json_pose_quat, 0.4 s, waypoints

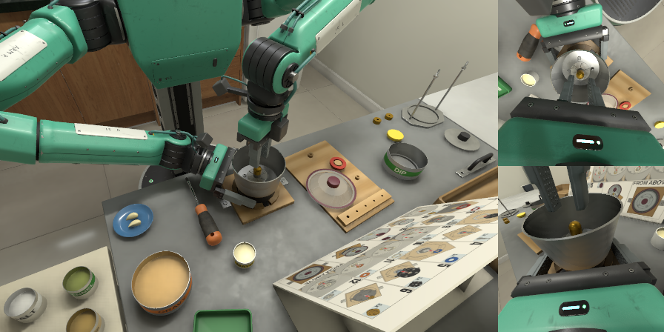R 559 0 38, 63 73 -26, 76 -65 -1, 110. L 558 2 126, 0 0 -100, -48 88 0, 27. Base. Camera 906 -230 550, -58 35 -74, 46 89 6
{"right": {"position": [0.559, 0.000, 0.038], "rotation": [0.256, -0.721, -0.328, -0.554], "gripper": 0.110}, "left": {"position": [0.558, 0.002, 0.126], "rotation": [0.000, -0.245, 0.969, -0.002], "gripper": 0.027}, "base": [0.000, 0.000, 0.000]}

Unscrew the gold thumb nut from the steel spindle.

{"left": {"position": [0.559, 0.001, 0.120], "rotation": [0.000, -0.592, 0.806, -0.001]}}
